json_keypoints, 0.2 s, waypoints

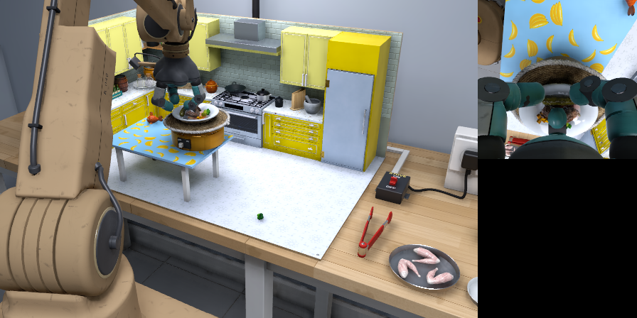R 596 262 206, -2 5 -100, 98 -19 -3, 31, tips 0 -26 109, 22 13 109, -22 13 110. Camera -233 -393 615, 76 45 -47, 50 -87 -2
{"arm": {"points": [598.9, 256.0, 325.4, 571.1, 266.5, 206.3, 621.2, 257.0, 204.8], "thumb": [0.0, -26.0, 109.3], "index": [22.4, 12.9, 109.1], "middle": [-22.3, 12.9, 109.7]}}

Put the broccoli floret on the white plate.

{"arm": {"points": [591.5, 228.6, 335.4, 560.9, 239.7, 216.4, 616.7, 229.1, 214.7], "thumb": [0.0, -28.5, 109.3], "index": [25.2, 14.2, 109.1], "middle": [-25.5, 14.4, 109.7]}}
